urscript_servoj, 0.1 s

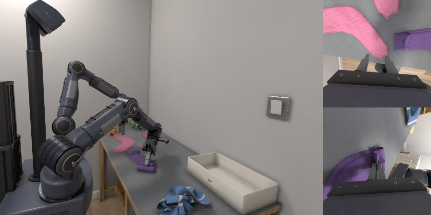R joints -34 76 -12 57 -21 103 74, 455 -35 787, -44 -58 -69, -41 -55 73, 3. L joints 0 12 -4 111 -23 58 13, 395 279 882, 0 0 -100, 9 -100 0, 46. Torso joints 410. Base. Camera 94 -906 1231, 44 89 -14, 90 -44 4
servoj([-0.6000, 1.3185, -0.2070, 0.9874, -0.3614, 1.8037, 1.2853]) # right
rq_move(247) # right
servoj([0.0012, 0.2082, -0.0767, 1.9298, -0.3944, 1.0096, 0.2261]) # left
rq_move(149) # left
set_torso([0.410])
set_base([0.000, 0.000, 0.0000])

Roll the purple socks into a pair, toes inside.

servoj([-0.6027, 1.3218, -0.2102, 0.9833, -0.3638, 1.8109, 1.2875]) # right
rq_move(219) # right
